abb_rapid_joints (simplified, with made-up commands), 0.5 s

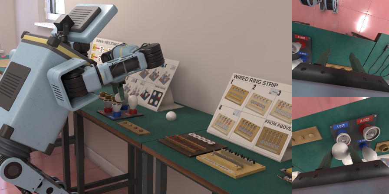R joints 142 23 -97 124 91 -84 105, 411 -54 113, 24 -1 -97, 7 100 0, 50. L joints 123 63 -73 134 103 -102 69, 372 259 133, 0 0 -100, 7 100 0, 60. Torso joints 325. Base. Camera -689 -1739 603, 58 78 -24, 80 -60 1
T_ROB_R: MoveAbsJ [141.6,23.3,-97.4,124.2,91.3,-83.7,104.5], v10, fine, tool0;
T_ROB_R: g_MoveTo 49.8;
T_ROB_L: MoveAbsJ [123.1,63.0,-72.8,134.2,102.6,-102.3,68.7], v10, fine, tool0;
T_ROB_L: g_MoveTo 59.8;
Set_torso [325.2];
Set_base [0.0,0.0,0.0];

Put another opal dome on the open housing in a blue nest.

T_ROB_R: MoveAbsJ [140.5,20.1,-97.5,123.7,90.4,-83.3,107.2], v50, fine, tool0;
T_ROB_R: g_MoveTo 47.3;
Set_base [0.1,0.0,0.0];
